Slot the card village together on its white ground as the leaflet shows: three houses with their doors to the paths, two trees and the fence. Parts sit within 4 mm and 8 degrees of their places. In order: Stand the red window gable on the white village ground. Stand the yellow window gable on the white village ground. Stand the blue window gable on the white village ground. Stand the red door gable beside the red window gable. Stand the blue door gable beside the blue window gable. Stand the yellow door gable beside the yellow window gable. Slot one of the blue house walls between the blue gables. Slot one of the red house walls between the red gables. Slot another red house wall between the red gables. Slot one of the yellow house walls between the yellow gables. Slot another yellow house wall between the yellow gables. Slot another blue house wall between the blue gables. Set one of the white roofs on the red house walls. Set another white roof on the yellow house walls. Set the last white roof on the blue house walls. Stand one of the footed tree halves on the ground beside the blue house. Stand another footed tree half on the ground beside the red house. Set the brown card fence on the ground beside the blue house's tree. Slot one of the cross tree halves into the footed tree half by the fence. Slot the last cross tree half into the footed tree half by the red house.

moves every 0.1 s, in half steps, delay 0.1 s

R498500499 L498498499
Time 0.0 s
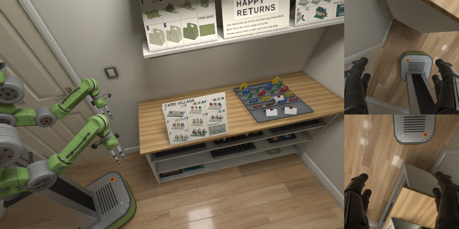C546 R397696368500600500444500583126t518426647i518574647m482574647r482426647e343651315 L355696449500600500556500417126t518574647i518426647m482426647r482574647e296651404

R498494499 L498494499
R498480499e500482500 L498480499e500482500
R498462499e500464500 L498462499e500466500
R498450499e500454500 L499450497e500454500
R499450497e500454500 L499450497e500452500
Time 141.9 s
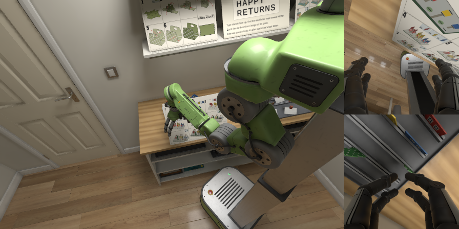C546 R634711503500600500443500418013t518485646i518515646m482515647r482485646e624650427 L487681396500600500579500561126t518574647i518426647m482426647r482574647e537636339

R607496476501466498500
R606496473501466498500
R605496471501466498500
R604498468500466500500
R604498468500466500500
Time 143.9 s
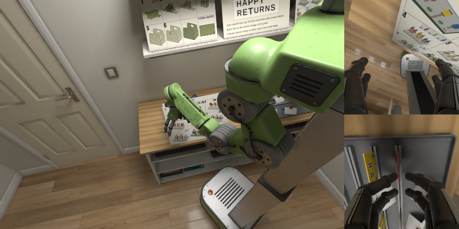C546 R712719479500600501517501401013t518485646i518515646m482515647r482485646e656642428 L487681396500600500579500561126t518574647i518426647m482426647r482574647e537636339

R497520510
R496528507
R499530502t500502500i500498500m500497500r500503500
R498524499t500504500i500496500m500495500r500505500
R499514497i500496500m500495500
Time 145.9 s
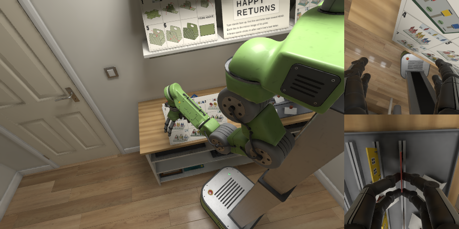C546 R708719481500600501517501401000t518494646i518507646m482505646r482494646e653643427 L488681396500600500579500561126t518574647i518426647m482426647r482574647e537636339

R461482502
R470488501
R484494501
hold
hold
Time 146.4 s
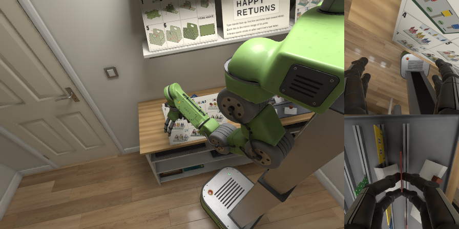C546 R699714482500600501517501401000t518494646i518507646m482505646r482494646e647645425 L487681396500600500579500561126t518574647i518426647m482426647r482574647e537636339

hold
hold
B502505500
B507514500
B512525500
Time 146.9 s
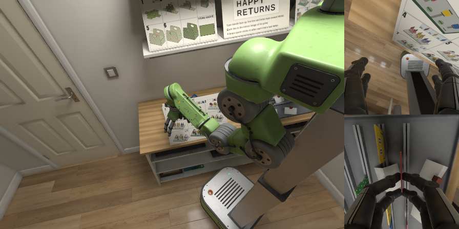C546 R698714482500600501517501401000t518494646i518507646m482505646r482494646e646645425 L487681395500600500579500561126t518574647i518426647m482426647r482574647e536636339

B517535500
B521543500
B525550500
B527555500
B528558500
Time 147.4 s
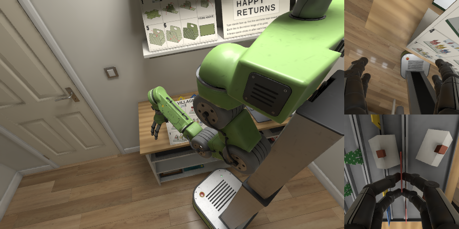C546 R677714478500600501517501401000t518494646i518507646m482505646r482494646e624645420 L465681391500600500579500561126t518574647i518426647m482426647r482574647e514636334

B529559500
R503498499 B529558500
B527555500
B524551500
B522545500
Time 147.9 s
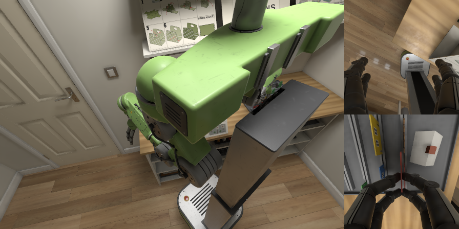C546 R642714471500600501517501401000t518494646i518507646m482505646r482494646e591645414 L431681384500600500579500561126t518574647i518426647m482426647r482574647e480636328

B518536500
B513527500
B508517500
B504507500
hold
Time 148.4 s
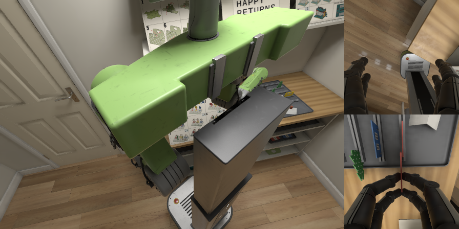C546 R622713467500600501517501401000t518494646i518507646m482505646r482494646e571645410 L410682380500600500579500561126t518574647i518426647m482426647r482574647e461636323

hold
hold
hold
hold
hold
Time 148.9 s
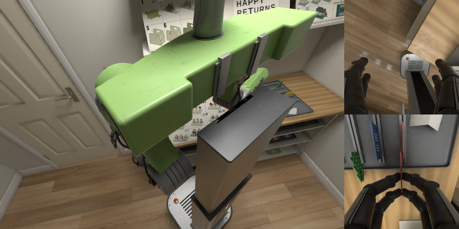C546 R623714467500600500517501401000t518494646i518507646m482505646r482494646e571645410 L412681381500600500579500561126t518574647i518426647m482426647r482574647e461636324

hold
hold
hold
R488498510
R475494523
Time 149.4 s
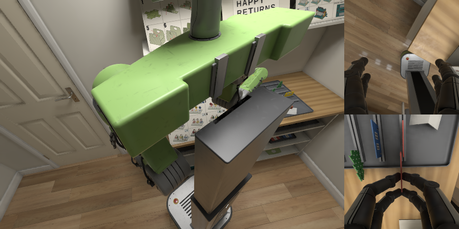C546 R623714467500600501517501401000t518494646i518507646m482505646r482494646e571645410 L411681380500600500579500561126t518574647i518426647m482426647r482574647e460636324

R461490536500504500500
R449488546500508500500
R437488557500514500500
R428486566500522500500
R421486567502526501500
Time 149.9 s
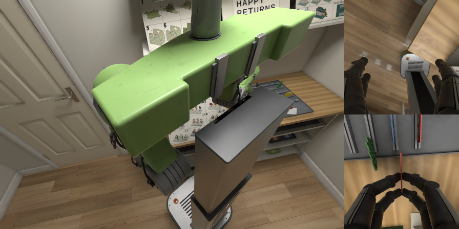C546 R611712479500600500511500401000t518494646i518507646m482505646r482494646e568644415 L411681380500600500579500561126t518574647i518426647m482426647r482574647e461636324

R417486565502526501500
R413484561502528501500
R410482557502528501500
R408482552502528501500
R407482549500530500500
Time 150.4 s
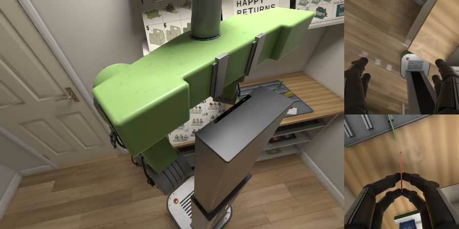C546 R588709497501600501485501401000t518494646i518507646m482505646r482494646e560642424 L411681380500600500579500561126t518574647i518426647m482426647r482574647e461636324

R405482546500530500500
R401484539501530503500
R399482534501530503500
R398482528502532501500
R395480520502532501500
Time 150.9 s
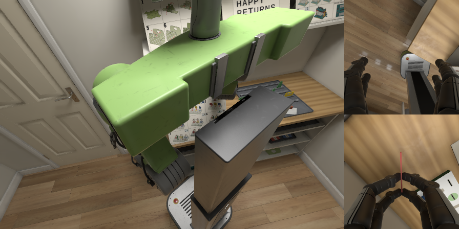C546 R562705509500600500458500409000t518494646i518507646m482505646r482494646e551639432 L411681380500600500579500561126t518574647i518426647m482426647r482574647e461636324

R394482513500532500500
R394480509500532500500
R394482502501530503500
R393482494501530503500
R394484488499530502500
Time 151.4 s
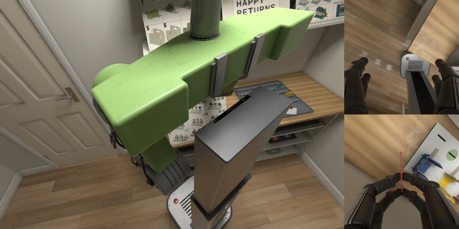C546 R533700513501600500433501426000t518494646i518507646m482505646r482494646e539637436 L411681380500600500579500561126t518574647i518426647m482426647r482574647e461636323

R394482484500530500500
R395482477502530501500
R397482472502530501500
R398484466499530502500
R400484462499528502500
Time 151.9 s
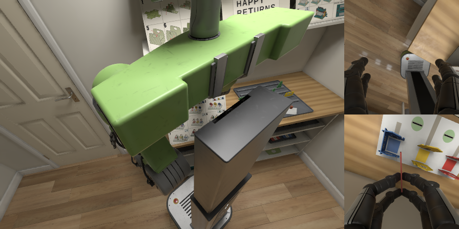C546 R504696509501600501415501448000t518494646i518507646m482505646r482494646e526636434 L411681380500600500579500561126t518574647i518426647m482426647r482574647e461636323

R402486459499526502500
R402486454499526502500
R404488451499526502500
R408498448500520500500
R414512449500512500500
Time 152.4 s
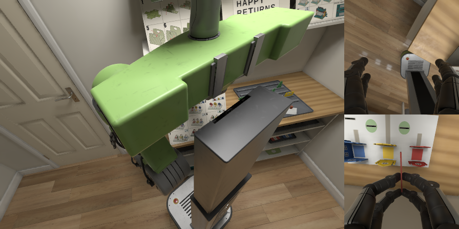C546 R477693498500600500404500471000t518494646i518507646m482505646r482494646e514636430 L411681380500600500579500561126t518574647i518426647m482426647r482574647e461636323

R432534456
R454550467
R477554484
R496550494501500503500
R503538499
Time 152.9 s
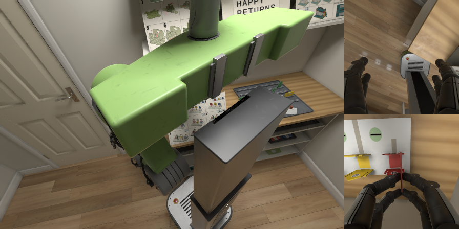C546 R461703488501600500403501476000t518494646i518507646m482505646r482494646e507637427 L411681380500600500579500561126t518574647i518426647m482426647r482574647e461636323

R504526500
R503510499
hold
hold
R503506499
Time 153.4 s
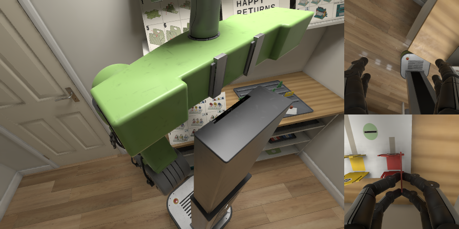C546 R461709488500600500403500476000t518494646i518507646m482505646r482494646e507638427 L411681380500600500579500561126t518574647i518426647m482426647r482574647e461636323

R504514500499500502500
R504516500
R503516499
R502518496
R502520496
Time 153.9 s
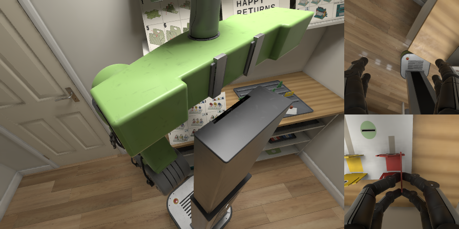C546 R461712489500600499403499476000t518494646i518507646m482505646r482494646e507637427 L411681380500600500579500561126t518574647i518426647m482426647r482574647e461636323

R501522498
R501522498
R503518499
R501514498
R502512496
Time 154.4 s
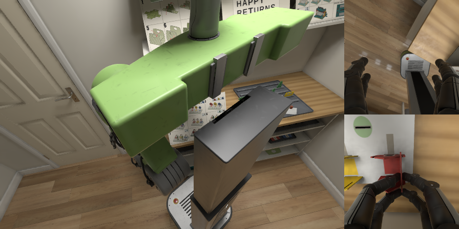C546 R461718489500600499403500476000t518494646i518507646m482505646r482494646e506637429 L411681380500600500579500561126t518574647i518426647m482426647r482574647e461636323

R503508499
R503504499
hold
hold
hold
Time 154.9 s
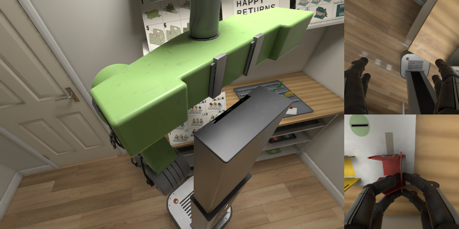C546 R461721489500600500403499476000t518494646i518507646m482505646r482494646e506636429 L411681380500600500579500561126t518574647i518426647m482426647r482574647e461636323

hold
R502506496
R500514496
R501514498
R501510498
R501504498
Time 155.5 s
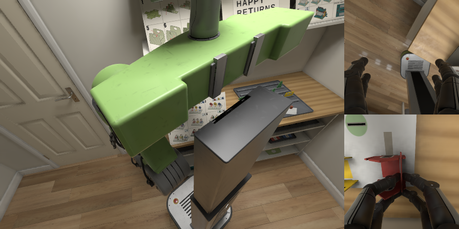C546 R461723488500600499403500476000t518494646i518507646m482505646r482494646e505635430 L411681380500600500579500561126t518574647i518426647m482426647r482574647e461636323

hold
hold
hold
Rt500506497i500490495m500489495r500510495
R504500497t500499500i500499500m500499500r500501500
Ri500501500m500501500r500499500
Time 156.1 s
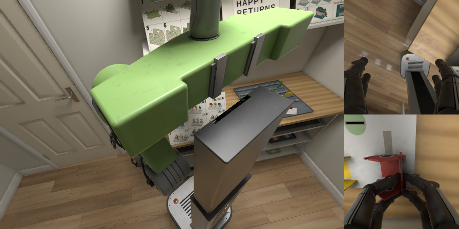C546 R461724489500600500403499476000t519493646i518507646m482505646r482494646e505634431 L411681380500600500579500561126t518574647i518426647m482426647r482574647e461636323

Rt500499500i500502500m500502500r500499500
Rt500499500i500502500r500498500
Rt500498500i500502500m500502500
Rt500494500i500506500m500508500r500494500
hold
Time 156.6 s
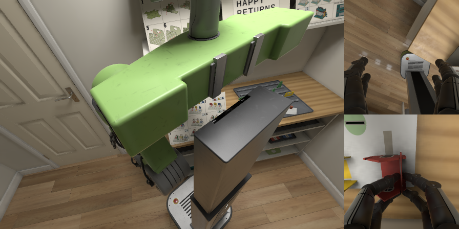C546 R461724489500600499403499476003t519491646i518509646m482507647r482491647e505635430 L411681380500600500579500561126t518574647i518426647m482426647r482574647e461636323

Rr500495500
hold
R501488498
R502474496
R502456496
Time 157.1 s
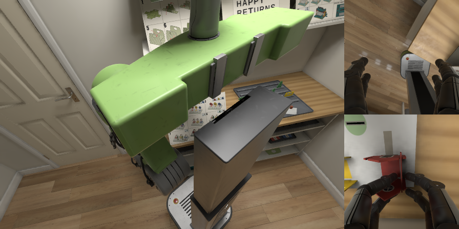C546 R461723489500600500403499476013t519485646i518515646m482515647r482485647e505635430 L411681380500600500579500561126t518574647i518426647m482426647r482574647e461636323

R502440496
R515428506
R537426519
R561440534500496500500
R582464542498488499500
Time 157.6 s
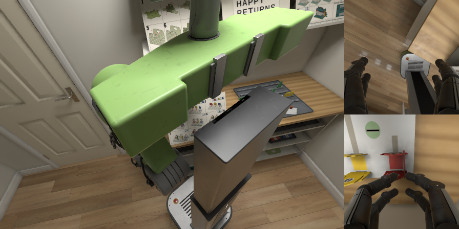C546 R464707490499600500403499476014t519485646i518515646m482515647r482485647e509638427 L411681380500600500579500561126t518574647i518426647m482426647r482574647e461636323

R595486547498480499500
R598496546500478500500
R601504540501476498500
R600504538501474498500
R600504533501474498500
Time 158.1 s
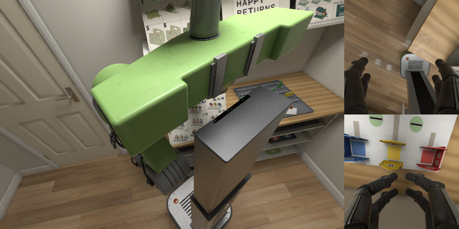C546 R489703502499600500408499460014t519485646i518515646m482515647r482485647e520639431 L411681380500600500579500561126t518574647i518426647m482426647r482574647e461636323

R602504530501476498500
R602506525501474498500
R603506523501474498500
R604506517501474498500
R604506513500472500500
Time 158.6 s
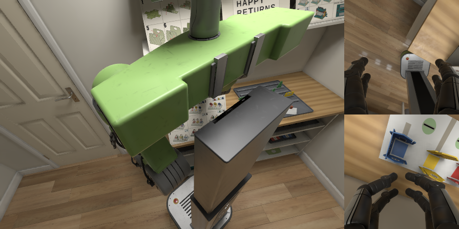C546 R516705511499600500421499439014t519485646i518515646m482515647r482485647e532638435 L411681380500600500579500561126t518574647i518426647m482426647r482574647e461636323

R605506506500472500500
R606504503501472498500
R606506498501472498500
R605506493501472498500
R604506486501472498500
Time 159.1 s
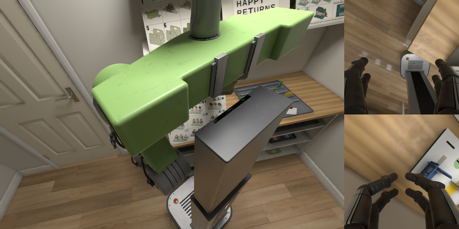C546 R545708513499600499440499420014t519485646i518515646m482515647r482485647e544638436 L411681380500600500579500561126t518574647i518426647m482426647r482574647e461636323

R604506481501472498500
R602506476500472500500
R600504471500472500500
R601504466501472498500
R598506463501474498500
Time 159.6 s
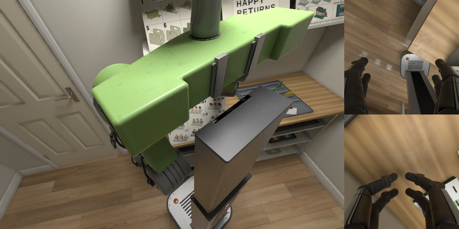C546 R574710508499600499463499407014t519485646i518515646m482515647r482485647e556639434 L411681380500600500579500561126t518574647i518426647m482426647r482574647e461636324

R596506457501474498500
R596504453501472498500
R595504450501472498500
R591506445500474500500
R588506442500476500500
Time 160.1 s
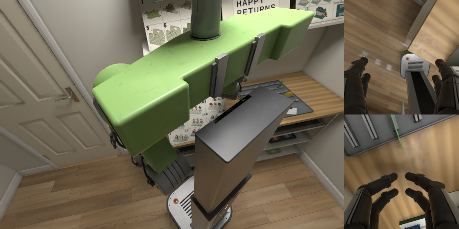C546 R600712497500600500488500401014t519485646i518515646m482515647r482485647e567640428 L411681380500600500579500561126t518574647i518426647m482426647r482574647e461636324

R587504439501476498500
R585504436499476497500
R581504434498476499500
R577506434500480500500
R568504438501488498500
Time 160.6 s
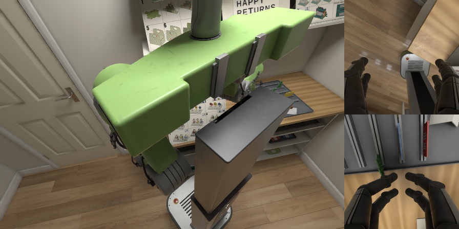C546 R624714481499600500511500401014t519485646i518515646m482515647r482485647e576640421 L411681380500600500579500561126t518574647i518426647m482426647r482574647e461636324

R555506445501494498500
R545508456
R533512467
R517516480
R507514490
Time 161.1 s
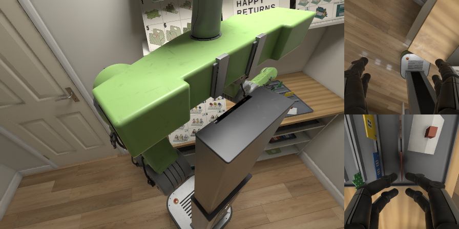C546 R638716468499600501517501401014t519485646i518515646m482515647r482485647e583640416 L411681380500600500579500561126t518574647i518426647m482426647r482574647e461636324

hold
R499500497
hold
hold
R494508504
R487520507
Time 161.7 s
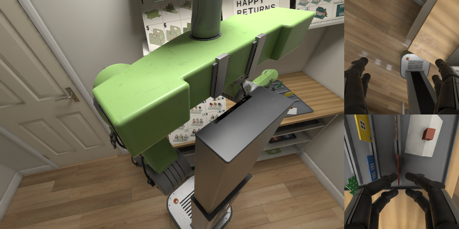C546 R639718467500600500517500401014t519485646i518515646m482515647r482485647e583640415 L411681380500600500579500561126t518574647i518426647m482426647r482574647e461636324

R490528506
R494532504t500502501i500498500m500496500r500503500
R498526499t500504501i500495500m500494500r500506500
R499518497t500505500m500494500
Rt500506500i500495500m500494500r500506500
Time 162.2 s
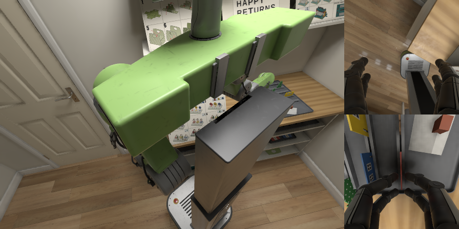C546 R637726468500600500517500401010t519487647i518513647m482512647r482487647e584640418 L411681380500600500579500561126t518574647i518426647m482426647r482574647e461636324

Rt500506500i500495500m500494500r500506500
Rt500505500i500495500r500505500
R499498497t500501499i500499499m500497499r500502499
Rt500506496i500491495m500491495r500509495
Rt500511494i500484492m500483491r500516491
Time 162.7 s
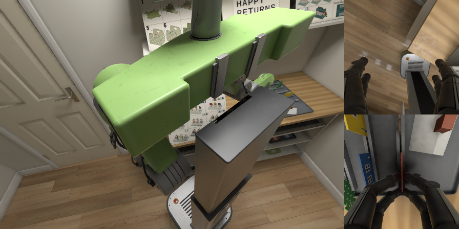C546 R637727468500600500517500401000t519493647i518509647m482507648r482493648e584640418 L411681380500600500579500561126t518574647i518426647m482426647r482574647e461636324

Rt500514493i500481490m500480489r500520489
hold
R499496497
R499482497
R499466497
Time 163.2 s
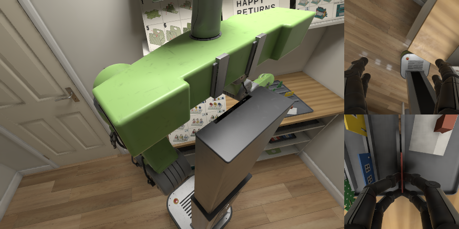C546 R637727468500600500517500401000t519494646i518507646m482505646r482494646e584640418 L411681380500600500579500561126t518574647i518426647m482426647r482574647e461636324

R498448499
R493434505
R472430524498502499500
R449436542497504501500
R431454557499512502500
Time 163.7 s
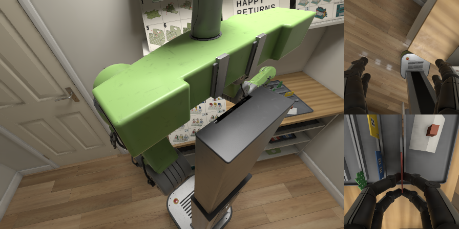C546 R635713471501600500516500401000t519494646i518507646m482505646r482494646e580640416 L411681380500600500579500561126t518574647i518426647m482426647r482574647e461636324

R422470564499520502500
R416482563499526502500
R414488562500528500500
R412492558500528500500
R410490553502528501500
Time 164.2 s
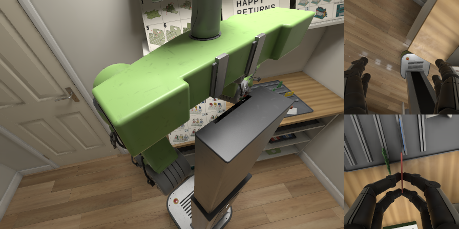C546 R614705487501600499498499400000t519494646i518507646m482505646r482494646e572640423 L411681380500600500579500561126t518574647i518426647m482426647r482574647e461636324

R407490549502528501500
R406490544501528503500
R405490541501528503500
R402490537502528501500
R399490534500530500500
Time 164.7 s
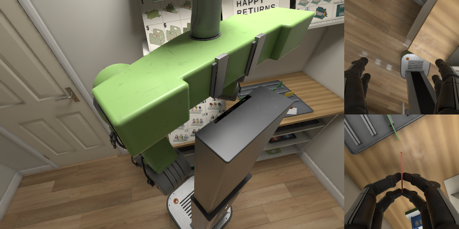C546 R589703501500600500471500404000t519494646i518507646m482505646r482494646e562639429 L411681380500600500579500561126t518574647i518426647m482426647r482574647e461636324

R400490529500530500500
R399490522502530501500
R397490517502530501500
R395490511501530503500
R395490507499532502500
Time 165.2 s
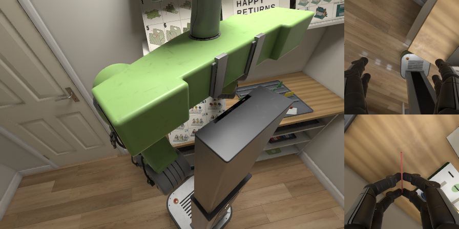C546 R561701509501600500446500416000t519494646i518507646m482505646r482494646e550639433 L411681380500600500579500561126t518574647i518426647m482426647r482574647e461636324

R395490502500532500500
R395490498502530501500
R395490491501528503500
R395490486499528502500
R396490483500530500500
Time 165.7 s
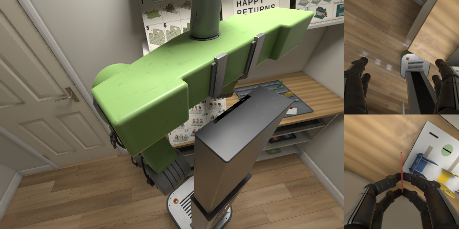C546 R533699510500600500424500435000t519494646i518507646m482505646r482494646e539640433 L411681380500600500579500561126t518574647i518426647m482426647r482574647e461636323

R396490478500530500500
R397492472499528502500
R398490470501528503500
R401492465502528501500
R403492461500526500500
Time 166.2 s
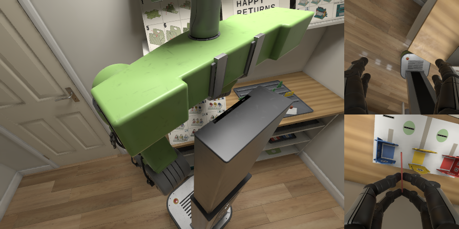C546 R504697505500600500409500458000t519494646i518507646m482505646r482494646e527640431 L411681380500600500579500561126t518574647i518426647m482426647r482574647e461636323

R404498460499524502500
R407506459499520502500
R421518462
R438528468
R461538475
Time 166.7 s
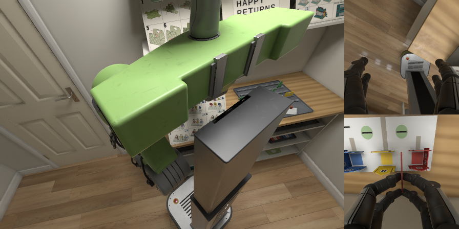C546 R479699494501600500403501476000t519494646i518507646m482505646r482494646e516640427 L411681380500600500579500561126t518574647i518426647m482426647r482574647e461636323

R480540485
R494534495
R499522497
R501510498
hold
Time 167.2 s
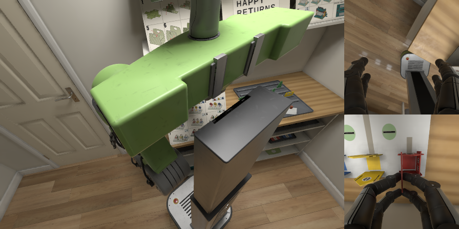C546 R473708491500600499403500476000t519494646i518507646m482505646r482494646e514641426 L411681380500600500579500561126t518574647i518426647m482426647r482574647e461636323

hold
hold
R504508497500500504500
R504516497498500508500
R504518497
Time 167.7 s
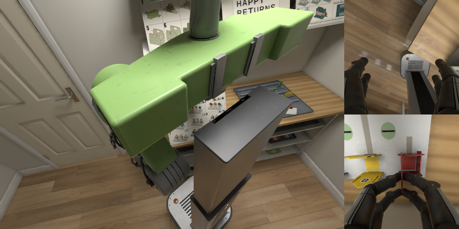C546 R473710491498600499403498476000t519494646i518507646m482505646r482494646e514642426 L411681380500600500579500561126t518574647i518426647m482426647r482574647e461636323

R503516499
R503518499
R501520498
R501524498
R501522498
